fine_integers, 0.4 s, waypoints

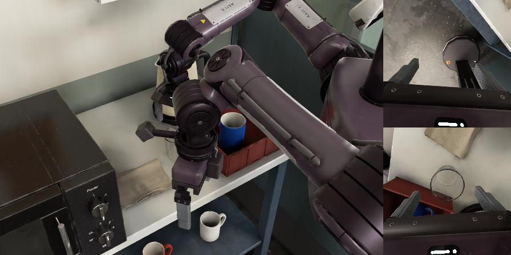R 492 -215 131, 0 1 -100, 96 -28 0, 108. L 370 180 292, -1 0 -100, -13 -99 0, 110. Camera 288 661 866, 14 -76 -64, -98 -19 1
49222,-21491,13135,-25069,-18823,-21,10773,36957,18010,29169,-31329,2123,114,11000

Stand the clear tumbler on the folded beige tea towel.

49166,-21628,5067,-25159,-18704,9,10773,37005,18050,29165,-31326,2121,110,11000
